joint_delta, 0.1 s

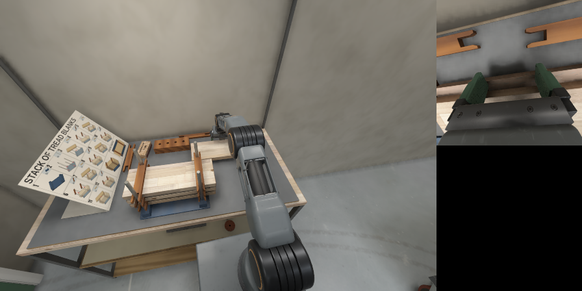R joints 0 62 60 -1 37 2, 726 -7 56, 36 -1 -93, -4 -100 0, 90. Torso joints 497. Base. Head -12 46. Camera 19 150 727, 68 -14 -72, -20 -98 0

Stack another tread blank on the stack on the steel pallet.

R500503499500498500500 E500500
